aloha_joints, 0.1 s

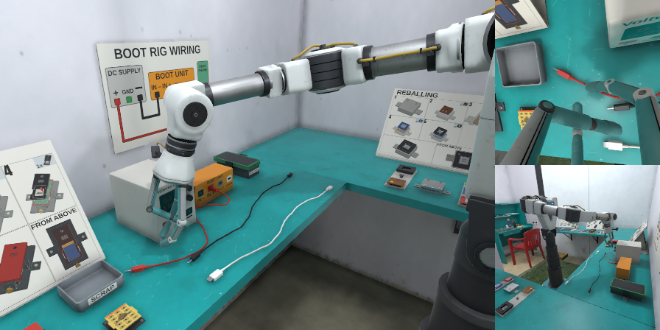R joints 80 -3 -93 63 -103 66 12, 562 244 75, 17 25 -95, -54 -78 -30, 49, tips 0 53 155, 17 10 199, -17 10 199. Torso joints 394. Base. Camera 24 574 487, 60 -71 -38, -76 -65 -1
[1.390, -0.053, -1.627, 1.091, -1.799, 1.149, 0.212, 0.28, 0.000, 0.053, 0.155, 0.017, 0.010, 0.199, -0.017, 0.010, 0.199, 0.394, 0.000, 0.000, 0.000]

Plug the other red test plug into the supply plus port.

[1.378, -0.077, -1.622, 1.048, -1.791, 1.134, 0.146, 0.28, 0.000, 0.053, 0.155, 0.017, 0.010, 0.199, -0.017, 0.010, 0.199, 0.394, 0.000, 0.000, 0.000]
